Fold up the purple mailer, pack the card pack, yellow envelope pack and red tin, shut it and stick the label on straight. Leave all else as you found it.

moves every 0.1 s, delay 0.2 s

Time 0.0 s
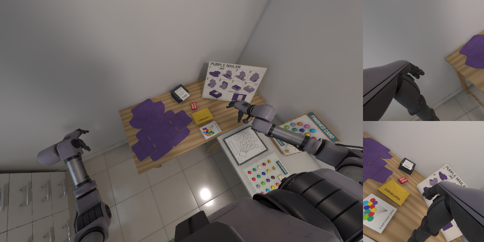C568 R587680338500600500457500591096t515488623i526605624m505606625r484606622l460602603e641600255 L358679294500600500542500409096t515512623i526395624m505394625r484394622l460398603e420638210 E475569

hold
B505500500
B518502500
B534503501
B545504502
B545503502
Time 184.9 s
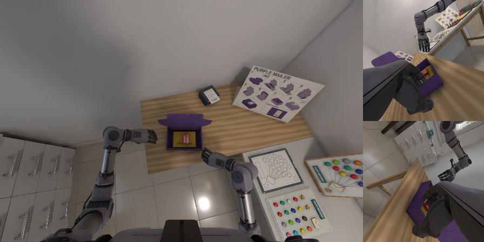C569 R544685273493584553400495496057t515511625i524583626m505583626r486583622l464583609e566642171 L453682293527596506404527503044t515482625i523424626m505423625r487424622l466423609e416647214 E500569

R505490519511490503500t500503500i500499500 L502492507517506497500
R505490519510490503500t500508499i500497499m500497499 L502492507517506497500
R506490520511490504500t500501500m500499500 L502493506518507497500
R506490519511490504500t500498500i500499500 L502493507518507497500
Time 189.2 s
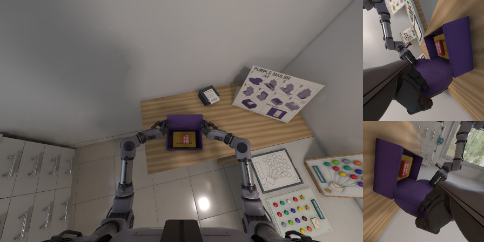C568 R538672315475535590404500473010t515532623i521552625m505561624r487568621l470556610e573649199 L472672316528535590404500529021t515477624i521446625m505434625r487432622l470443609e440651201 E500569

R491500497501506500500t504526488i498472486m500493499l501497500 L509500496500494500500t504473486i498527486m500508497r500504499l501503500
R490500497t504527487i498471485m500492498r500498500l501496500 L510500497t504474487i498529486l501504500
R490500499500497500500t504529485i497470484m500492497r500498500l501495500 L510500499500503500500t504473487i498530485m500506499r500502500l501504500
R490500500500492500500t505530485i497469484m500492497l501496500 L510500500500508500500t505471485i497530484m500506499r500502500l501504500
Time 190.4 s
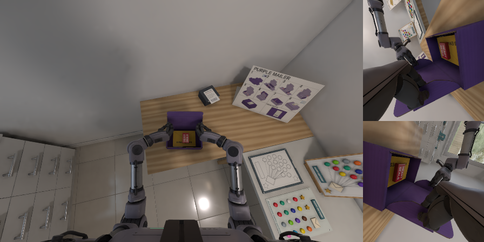C568 R530671313476534591403500475000t516538622i521549625m505549622r488559620l472549610e560651197 L480671314526534591404500527000t516461622i521450626m505449622r488443620l472451610e452651198 E500569

R503501499500496500500t500504499i500497499m500499500r500501500 L498501499499504500500t500496499i500503499m500501500r500499500
R506501499500494500500t500499500i500501500m500501500 L494501500500506500500t500501500i500499500m500499500
R509501500500493500500r500502500l500501500 L491501501500508500500r500498500l500499500
R510501500500492500500t500499500r500502500l500502500 L490501501500508500500t500501500m500499500r500498500l500498500
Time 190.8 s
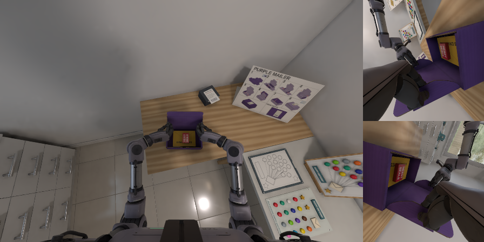C568 R531671313475534591404500473000t516537622i521550626m505550622r488558620l472549610e563650197 L480671314527534590404500529000t516462621i521449626m505449622r488444620l472451610e451651199 E500569

R511500499500492500500i500501500m500501500r500502500 L489501499500507500500i500499500m500499500r500498500
R510500498499494500500t501497500i500504500m500504500r500504500l499505500 L491500497500506500500t500503500i500496500m500496500r500496500l499495500
Rt500492501i501510500m500510502r499509501l497513501 L495500498t500509501i501490499m500490501r499491501l497488501
R501500499500499500500t500486501i501515500m500514502r499512501l497513500 Lt500515502i501485500m500486503r499488501l497486501
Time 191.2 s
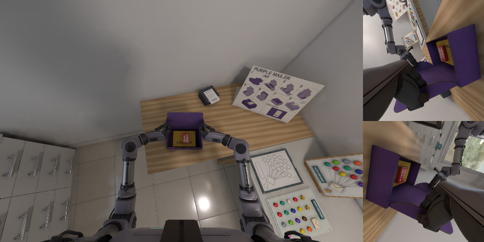C568 R535671312465534588407500463002t515534622i521551626m505551622r488561620l471550610e574649200 L476672313537534587408500539002t515464622i521448626m505447622r488441620l471449610e439651202 E500569

Rt500486501i502517500m500515502r499513501l497513500 Lt500517502i502484500m500485503r499487501l497486500
Rt500488501i501515500m500514501r499513501l497514499 L500500500t500513501i501486500m500486501r499488501l497485499
Rt500490501i501513500m500513501r499512501l497512500 Lt500510500i501488500m500488500r499488501l497487499
Rt500490501i501511500m500512501r499511500l497514500 Lt500509500i501489500m500488500r499489500l497488499
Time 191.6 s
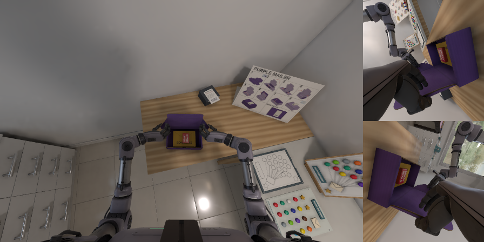C568 R536671312463534586408500461030t515522624i522566625m505566624r487573621l468564610e577649201 L475672313539534585409500542031t515479624i522433626m505433625r487428621l468435610e436651203 E500569

Rt500489500i501511500m500511500r499511500l498511500 Lt500510500i501489500m500489500r499489500l498491500
Rt500489500i501510500m500511500r499511500l498509500 Lt500511500i501489500m500489500r499489500l498490500
Rt500489500i501510500m500511500r499511500l499507499 Lt500511500i501490500m500490500r499489500l498490499
Rt500493500r499506500l499504499 Lt500506500r499494500
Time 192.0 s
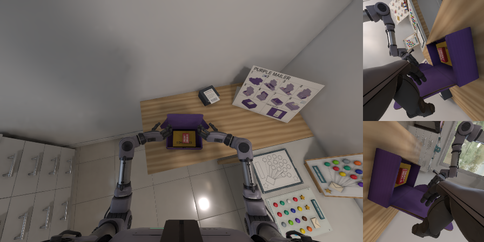C568 R536671312463534586408500461059t515508625i524582626m505582625r485589622l465582610e577649201 L475672313539534586409500542059t515491624i524418626m505417625r486413622l465418609e436651203 E500569

Rt500498500r500502500l499504498 Lt500502500r500499500
R511490495497501501500t500501500r500498500 L489490495497499499500t500499500r500502500
R525477488493502503500t500503500i500501500 L475476489493498498500t500498500
R526475488487504505500t500502500r500497500 L474475489487497496500r500502500
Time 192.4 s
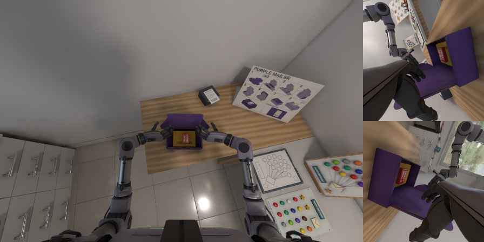C568 R536671312463534586408500461079t515498625i525592626m505593625r485598622l464587610e577649201 L475672313539534586409500542078t515501624i525408626m505407625r485404622l463409608e436651203 E500569

R517481495481506507500r500497500 L483482495481495493500
R507489503479506508500r500497500 L492489503478493492500
R503494506479506508500 L497494506478493493500
R502497506478507508500 L500497507478494493500
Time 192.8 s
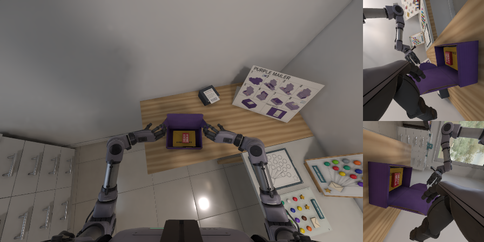C569 R545663308465548581406487467077t515501625i525593626m505593625r485595622l463588609e595642199 L466663309537547580408513536077t515499624i525408626m505407625r485406622l463409608e420648202 E500569

R501498506477507508500 L500498507477493492500
R500497507478507508500 L499497507478493492500
R500497507478507508500 L499497507478493493500
R501498507478506508500 L499498506478494493500
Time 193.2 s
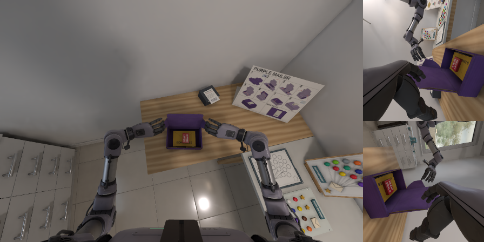C568 R546662310465568565407467484077t515501625i525593626m505593625r485593622l463588609e595642205 L465662311537568564407533518077t515499624i525408626m505407625r485407622l463409608e420648208 E500569

R501498508478506508500 L500498507477494492500
R501498507478507508500 L499498507478493492500
R501499507478507508500 L499498507478493493500
R502499507478507508500 L499499506478494493500
